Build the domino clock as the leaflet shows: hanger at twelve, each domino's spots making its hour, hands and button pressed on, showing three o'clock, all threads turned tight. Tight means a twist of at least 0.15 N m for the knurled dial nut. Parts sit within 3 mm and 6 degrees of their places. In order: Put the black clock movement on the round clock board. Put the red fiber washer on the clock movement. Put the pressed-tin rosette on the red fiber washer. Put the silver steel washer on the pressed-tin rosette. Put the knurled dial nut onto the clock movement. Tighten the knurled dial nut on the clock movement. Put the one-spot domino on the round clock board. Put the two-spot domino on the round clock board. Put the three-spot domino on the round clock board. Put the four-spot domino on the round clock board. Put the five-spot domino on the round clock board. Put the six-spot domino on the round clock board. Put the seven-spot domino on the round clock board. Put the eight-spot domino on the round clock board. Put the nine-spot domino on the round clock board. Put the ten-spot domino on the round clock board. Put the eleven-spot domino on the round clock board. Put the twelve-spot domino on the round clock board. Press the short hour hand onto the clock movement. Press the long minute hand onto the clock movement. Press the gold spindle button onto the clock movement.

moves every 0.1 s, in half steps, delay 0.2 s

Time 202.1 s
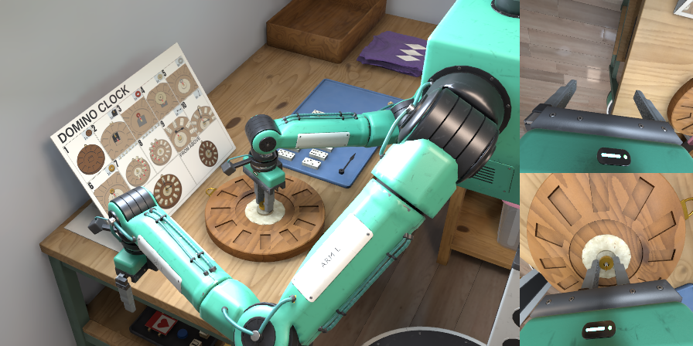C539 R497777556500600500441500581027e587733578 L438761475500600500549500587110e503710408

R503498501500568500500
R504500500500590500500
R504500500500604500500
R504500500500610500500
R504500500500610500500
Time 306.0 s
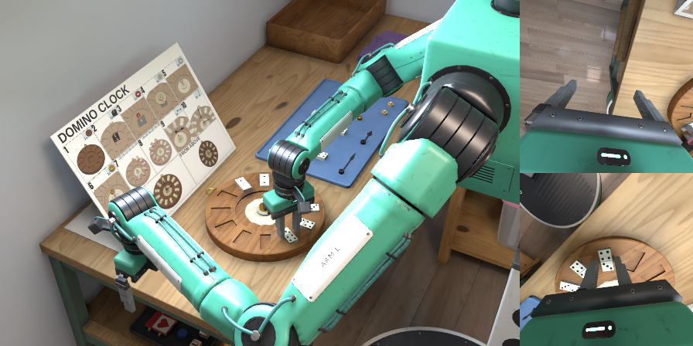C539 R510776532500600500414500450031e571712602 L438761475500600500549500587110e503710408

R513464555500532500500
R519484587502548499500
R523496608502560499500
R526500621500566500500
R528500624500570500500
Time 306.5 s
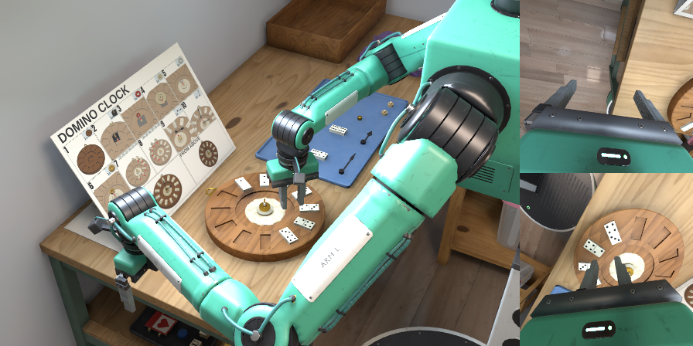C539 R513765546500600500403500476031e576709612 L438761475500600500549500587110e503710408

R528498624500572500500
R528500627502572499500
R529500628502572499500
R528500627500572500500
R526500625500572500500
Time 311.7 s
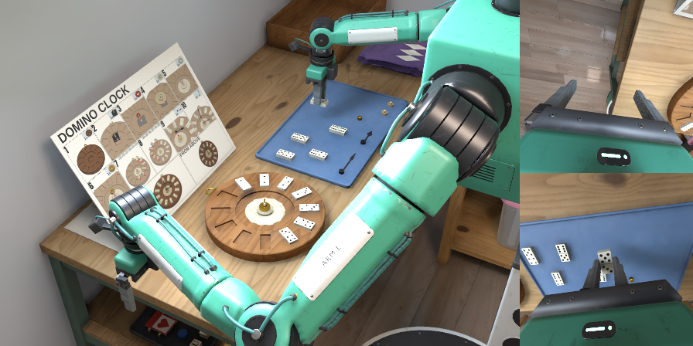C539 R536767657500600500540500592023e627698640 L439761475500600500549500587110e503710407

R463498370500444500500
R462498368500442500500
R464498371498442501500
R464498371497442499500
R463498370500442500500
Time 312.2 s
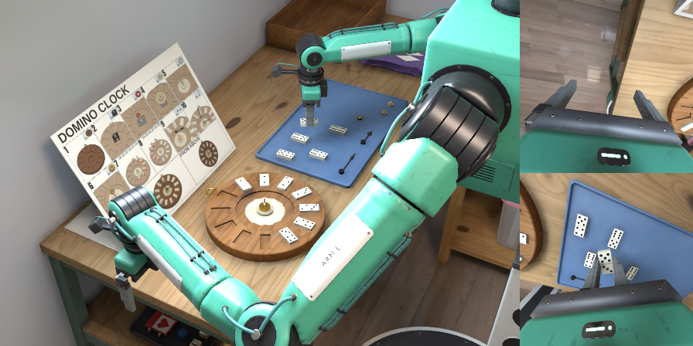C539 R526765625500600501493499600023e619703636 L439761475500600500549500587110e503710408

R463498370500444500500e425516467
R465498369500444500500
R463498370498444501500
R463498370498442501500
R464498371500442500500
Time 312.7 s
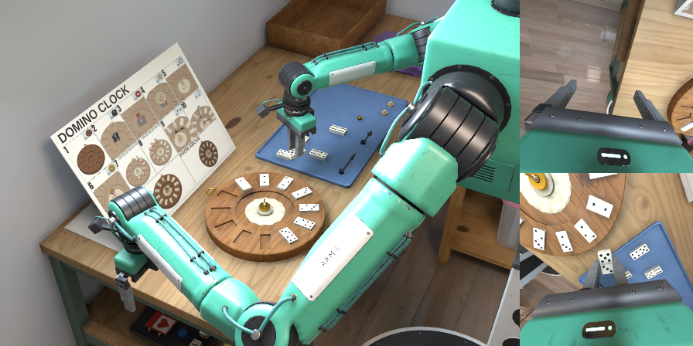C539 R516765591500600500443500582023e601708628 L439761475500600500549500587110e503710408

R464498371500444500500
R463498370498444501500
R464500374498444501500
R466508378498446501500
R468516385498450501500
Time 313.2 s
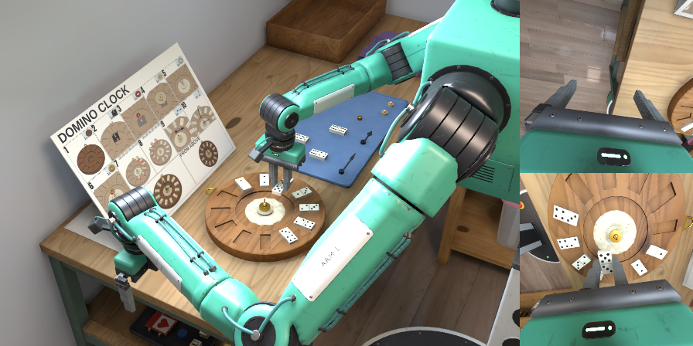C539 R505765557501600500410500543023e580711613 L438761475500600500549500587110e503710407

R475526407499460503500
R483534435499470503500
R492532465498482501500
R499526484
R501514494
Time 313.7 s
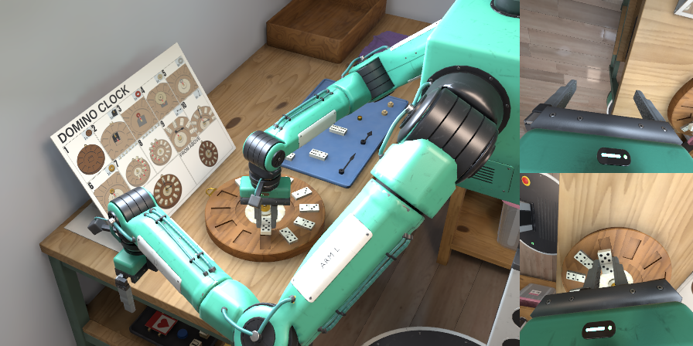C539 R497771530500600500400500503023e564711595 L438761475500600500549500587110e503710408

R502506499
hold
hold
hold
hold
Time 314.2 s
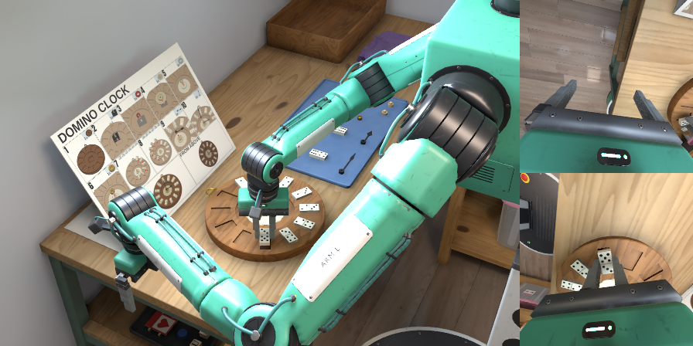C539 R496775528500600500400500500023e564712592 L438761475500600500549500587110e503710408

hold
R504498502
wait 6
R503502501500498500500
R504506500
R504510500
R503508501
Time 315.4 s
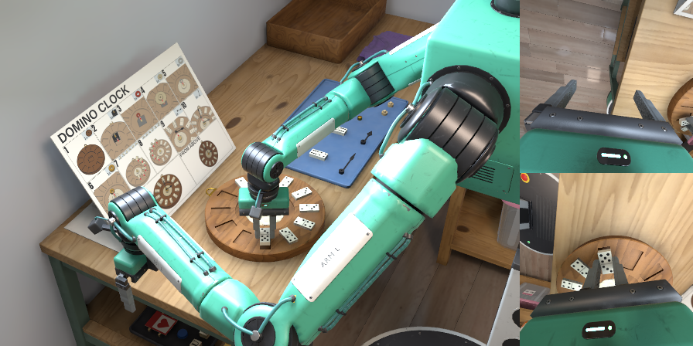C539 R497775528500600500400500499023e564712592 L438761475500600500549500587110e503710408

R501506502
R503504501
R503502501
R503502501
R503504501
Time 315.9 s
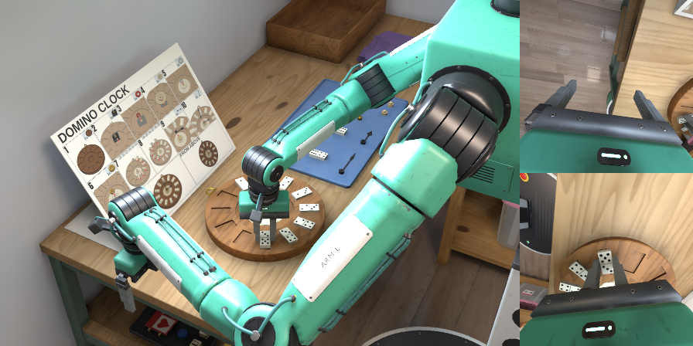C539 R497778528500600500400500499023e564713592 L438761475500600500549500587110e503710408

R503506501
hold
hold
hold
R503498501501498502510
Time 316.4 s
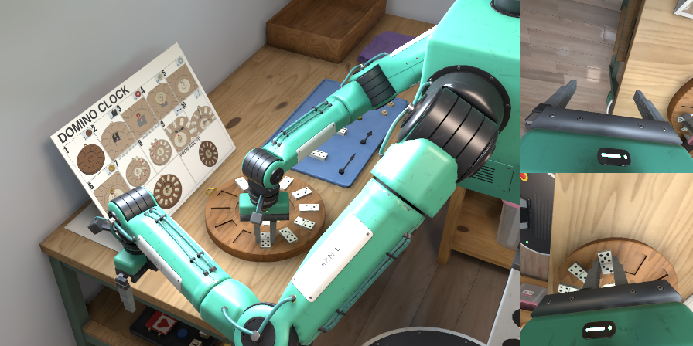C539 R497779528500600500400500499023e564713591 L438761475500600500549500587110e503710408

R503500501501498502508
R503498501500500500500
R501498502
R501492502
R503482501
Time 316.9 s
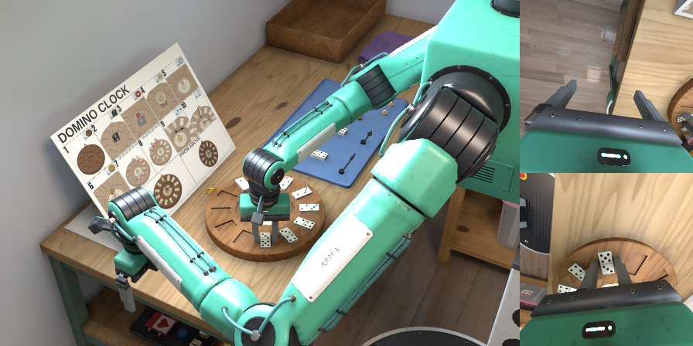C539 R497779528500600500400500498031e564713591 L438761475500600500549500587110e503710408

R504460502500502500500
R504436507500504500500
R505434523500514500500e495478529
R508454542500528500500
R512476568500546500500
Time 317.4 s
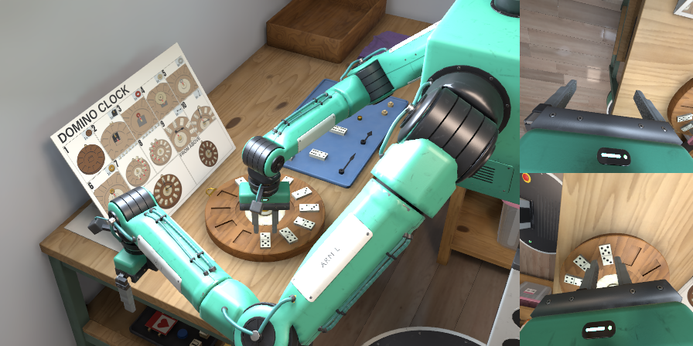C539 R497769529500600500400500501031e564711593 L438761475500600500549500587110e503710408

R517490591500562500500
R520496610500574500500
R522500618500580500500
R521500619500580500500
R522500621501582497500
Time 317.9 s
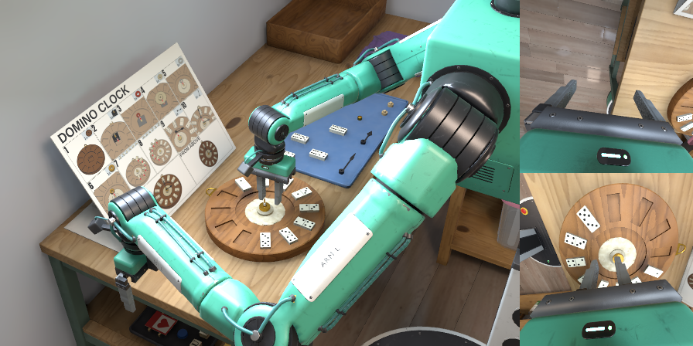C539 R500765551500600500414500551031e573711606 L438761475500600500549500587110e503710408

R522498621502582499500
R522500621500582500500
R522502621500582500500
R520504622500582500500
R521512619502580499503
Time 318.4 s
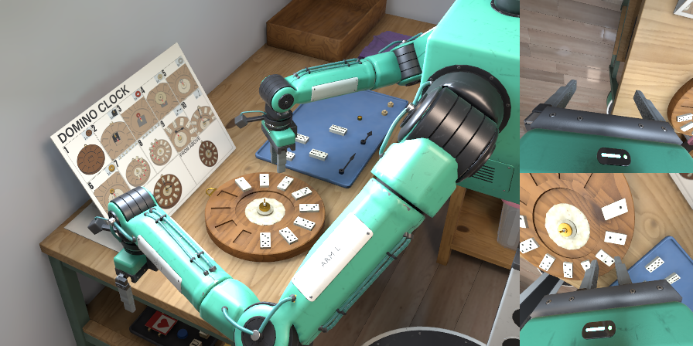C539 R506765583500600499472501596031e591714617 L438761475500600500549500587110e503710407

R520524610502576499500
R517536598502568499500
R513544574501552502500
R509540549501534502500e510504501
R507534526501516502500
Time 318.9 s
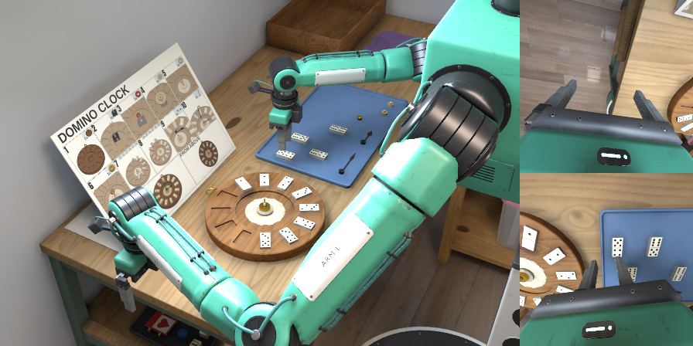C539 R511771611501600500538500592034e603715622 L439761475500600500549500587110e503710407

R502520511501506502500
R501510502
hold
hold
hold
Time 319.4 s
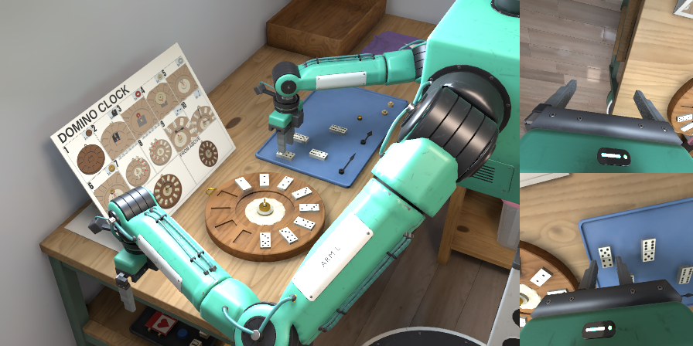C539 R511778616500600500549500587034e605716621 L439761475500600500549500587110e503710407

hold
R503504501
R503510501
R502518499
R502524499
R502522499
R503514501
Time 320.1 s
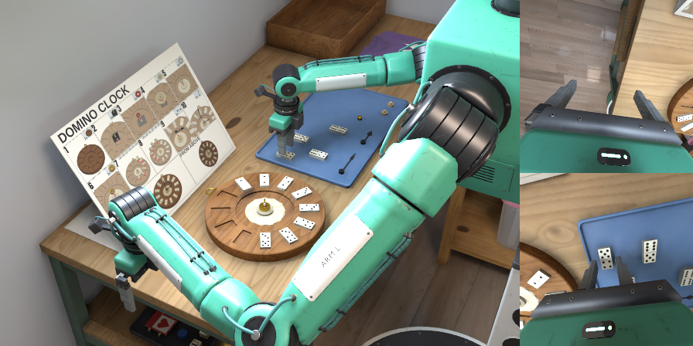C539 R511780616500600500549500587034e605717621 L439761475500600500549500587110e503710407

R502506499
R502502499500500500481
hold
hold
hold
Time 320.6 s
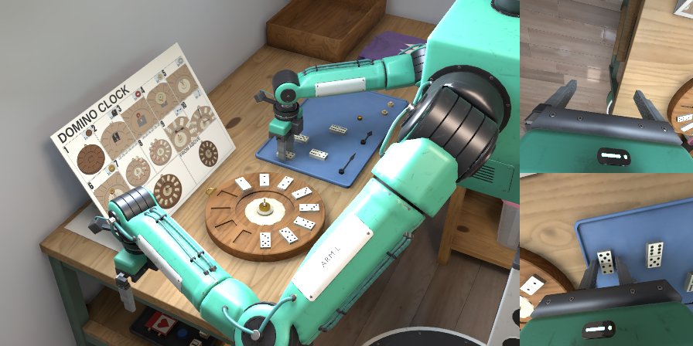C539 R511784616500600500549500587030e604718620 L439761475500600500549500587110e503710407

R503496501
R503486501
R502472499
R500444496500498500500
R498422489500494500500
R494420471500484500500
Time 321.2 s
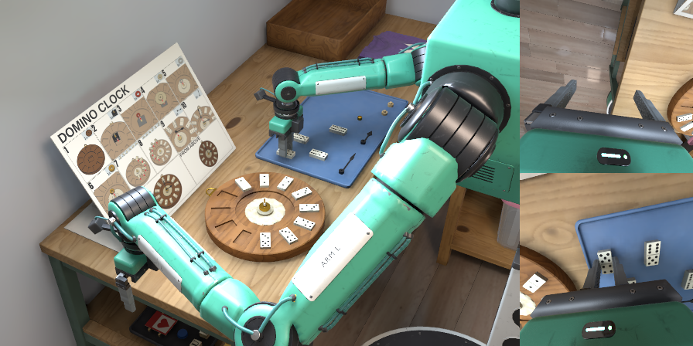C539 R511782616500600500549500587023e605717620 L439761475500600500549500587110e503710407

R487436449499472498500
R477464422499458498500
R469484401500448500500
R466496389500442500500
R464496386500440500500
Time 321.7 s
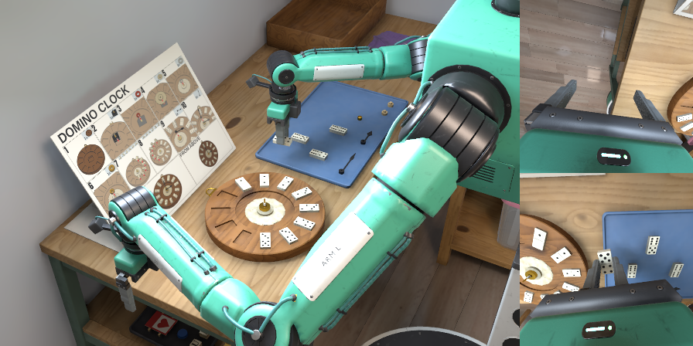C539 R508765606500600500531500595023e600714622 L439761475500600500549500587110e503710407

R465498385500438500500
R465498385498438501500e431492458
R464498383498438501500e429490455
R464498386498440501500e428490449
R465500385500440500500
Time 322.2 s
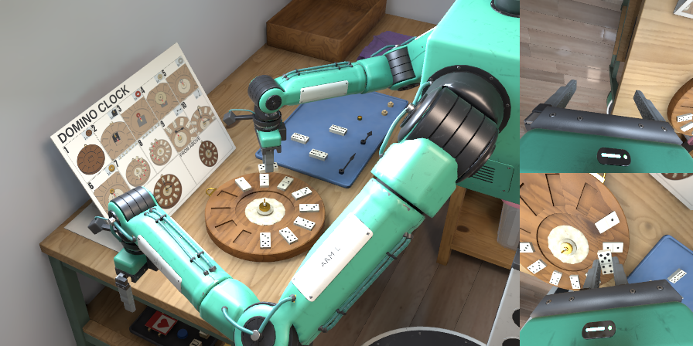C539 R498765576501600500476500597023e584714612 L438761475500600500549500587110e503710407

R465500385498438501500
R466506389499442503500
R471516400499448503500
R476528421500456500500
R483534442500468500500
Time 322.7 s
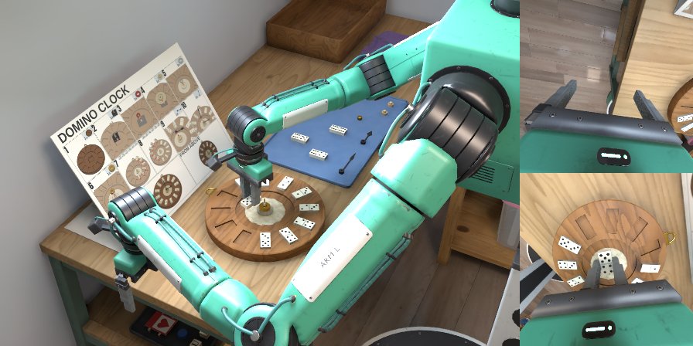C539 R488766545500600500428500570023e566711597 L438761475500600500549500587110e503710407

R490532466498482501500
R498524485499492503500
R502514496
R504506500
R503500501
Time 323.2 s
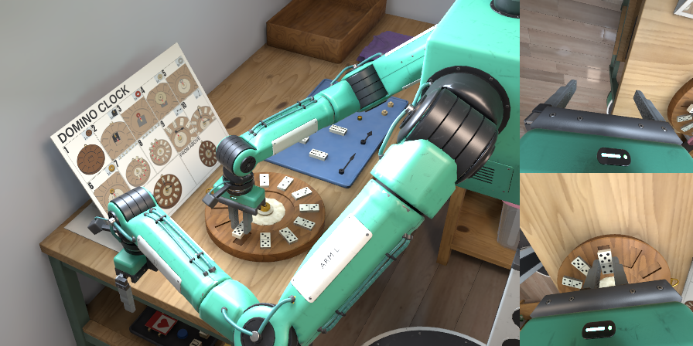C539 R483774532500600500413500549023e559711585 L438761475500600500549500587110e503710408

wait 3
R503498501
hold
hold
R503504501
R504508500
R504510500
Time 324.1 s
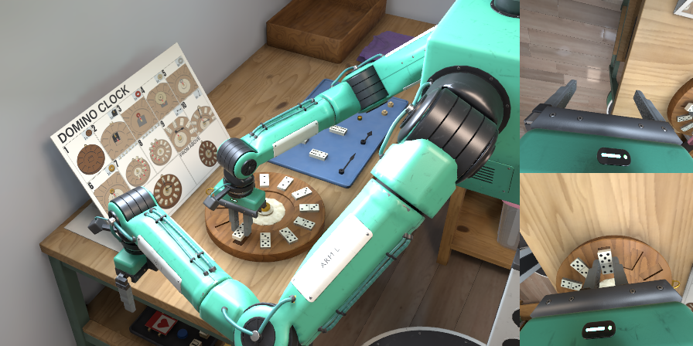C539 R483775532500600500413500549023e559711585 L438761475500600500549500587110e503710408

R503508501
R503506501
R503504501
R503502501
R503502501
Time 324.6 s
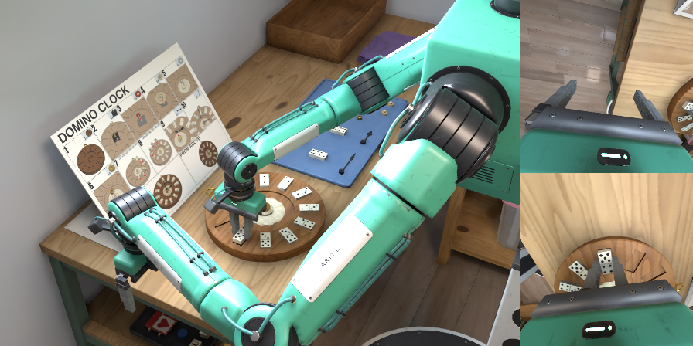C539 R483778531500600500413500549023e560712584 L438761475500600500549500587110e503710408

R503504501
R501506502
hold
R503500501
hold
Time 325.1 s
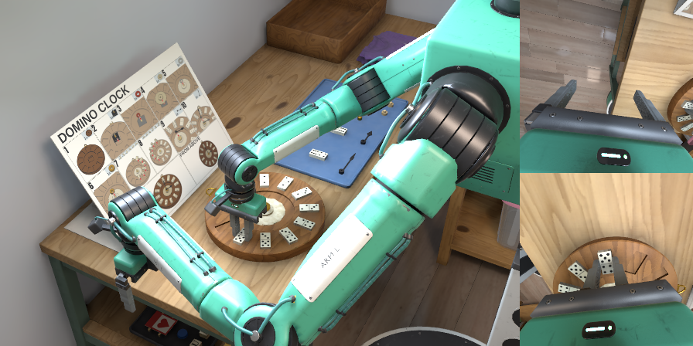C539 R483779531500600500413500549023e560712584 L438761475500600500549500587110e503710408

hold
R503498501500500500510
R503498501500500500508
hold
hold
R501492502
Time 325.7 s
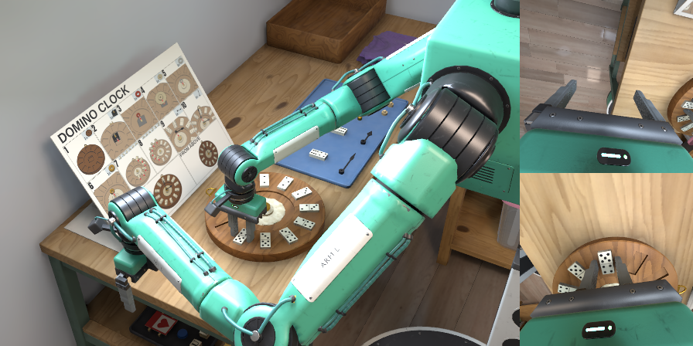C539 R483780531500600500413500549031e560712584 L438761475500600500549500587110e503710408

R501482502
R504460502500502500500
R507434507500504500500
R514432519500510500500
R525454541500520500500e516494544
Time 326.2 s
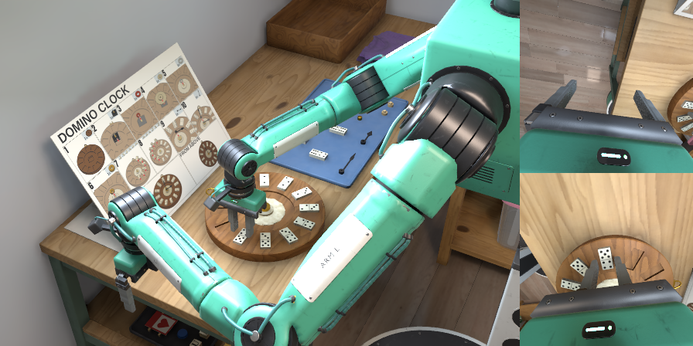C539 R483774532500600500413500550031e560712585 L438761475500600500549500587110e503710408

R541476566499534498500e539506558
R555490591499548498500e562516569
R566498605500556500500
R571500614500560500500
R572500615500560500500
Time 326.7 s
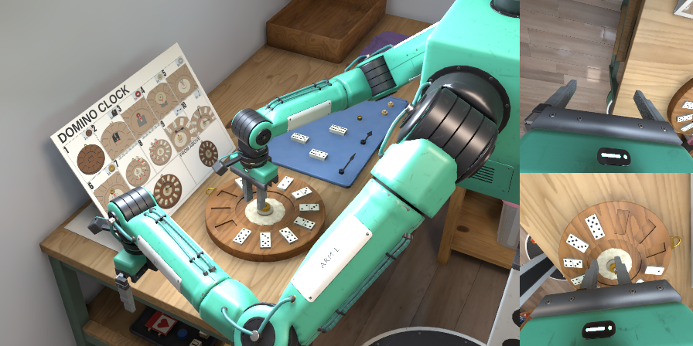C539 R493765547500600500431500573031e568712598 L438761475500600500549500587110e503710408

R571500616499562498500
R571500616501562497500
R572498618502562499500
R571500616500562500500
R571504616500562500500
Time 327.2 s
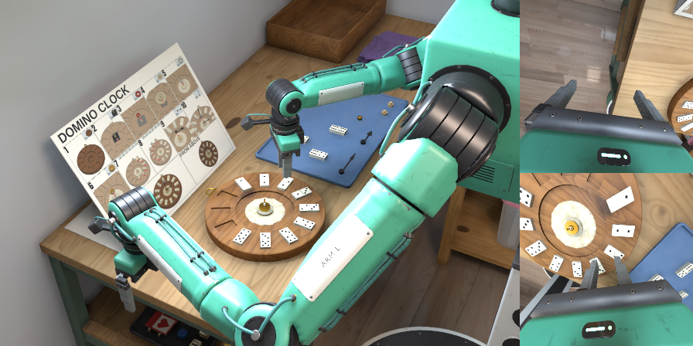C539 R511765578500600500481500598031e593716616 L438761475500600500549500587110e503710407

R569514615500560500503e590486538
R568526608502556499500e583486531
R557538591502550499500e568492519
R545544571500538500500
R529540546500524500500
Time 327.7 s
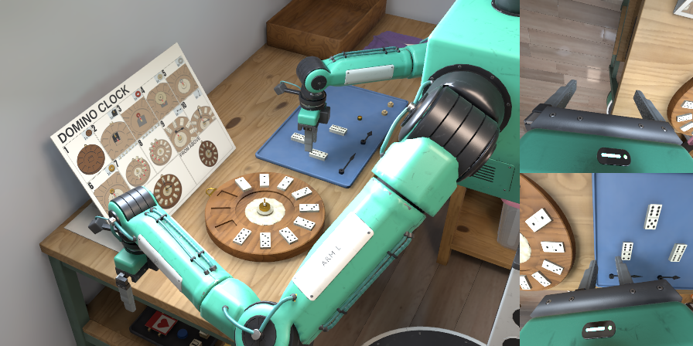C539 R529769607500600500534500594034e618714627 L439761475500600500549500587110e503710408

R516534525500514500500
R506522510
R503510501
hold
hold
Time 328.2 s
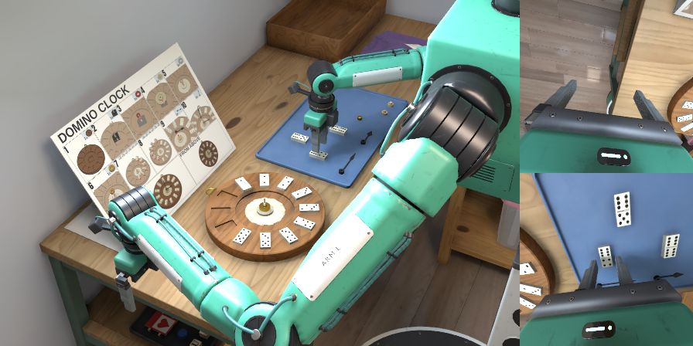C539 R534778616500600500549500587034e627714627 L439761475500600500549500587110e503710408

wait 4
R499498498
hold
hold
hold
R503504501
R503508501
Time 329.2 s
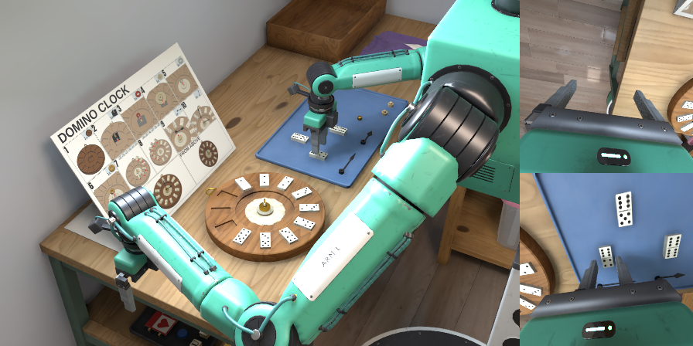C539 R534778616500600500549500587034e627714627 L439761475500600500549500587110e503710408

R502518499
R502524499
R502522499
R502514499
hold
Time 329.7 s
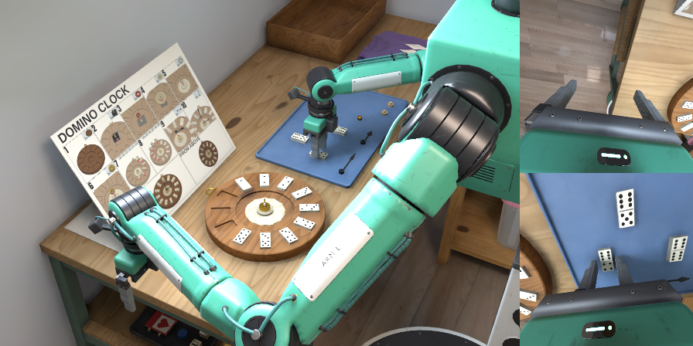C539 R534783616500600500549500587034e626715626 L439761475500600500549500587110e503710408

R503502501500500500481
hold
hold
R502498499
R502496499
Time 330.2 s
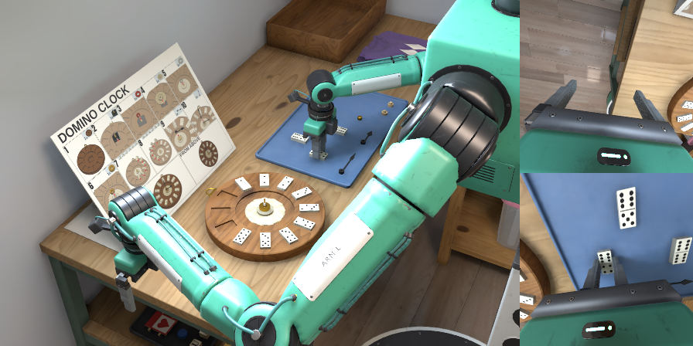C539 R534784616500600500549500587023e626716625 L439761475500600500549500587110e503710408

R502486499
R500472500
R498446497
R494424490500496500500
R481422474500490500500
R465436456500482500500
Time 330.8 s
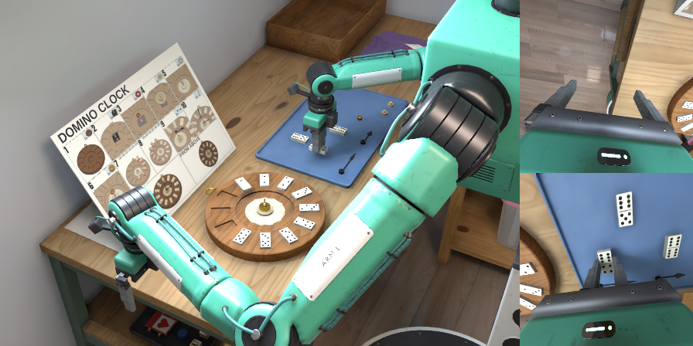C539 R534776615500600500549500587023e626715627 L439761475500600500549500587110e503710408

R448462431500472500500
R431482413500466500500
R421496401500462500500
R419498397500460500500
R418498396500458500500
